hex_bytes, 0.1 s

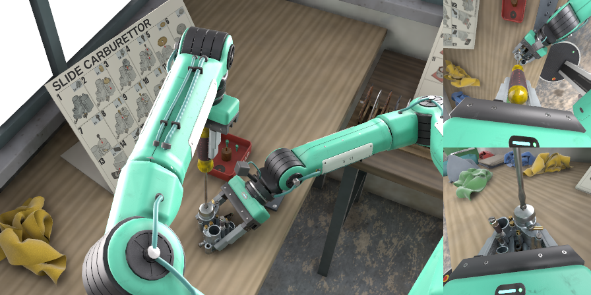R -30 1034 647, -77 47 -44, -49 0 87, 75. L -39 772 662, -5 99 -9, 89 1 -46, 31. Base. Camera 1053, -1 76 65, 100 1 0

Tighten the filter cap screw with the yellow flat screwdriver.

800800800800800800685800803800842800A8EFFF800800800
